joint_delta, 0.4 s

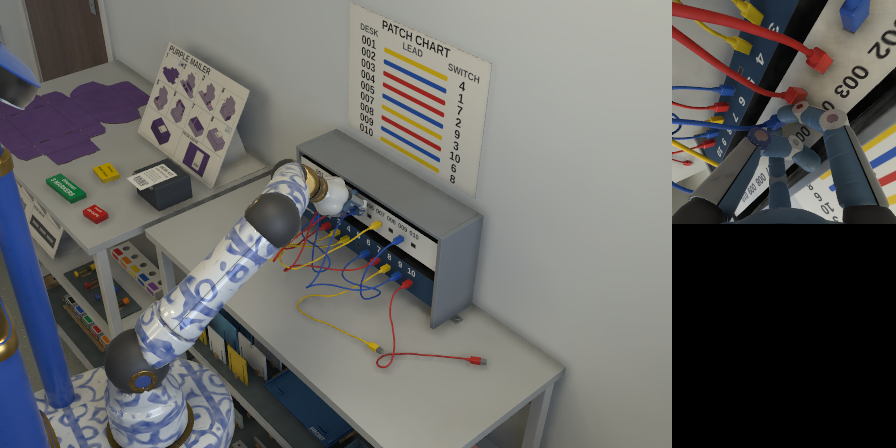R joints 11 49 60 93 79 -48 -95, 684 257 196, 75 9 -65, 65 10 76, 21, tips 0 28 102, 12 -6 139, -12 -6 139. Torso joints 501. Base. Camera -183 -1025 1291, 43 68 -59, 85 -53 0

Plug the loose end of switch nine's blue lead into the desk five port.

R504490498523487500525483t500500500i483504494m518503493 B500500500
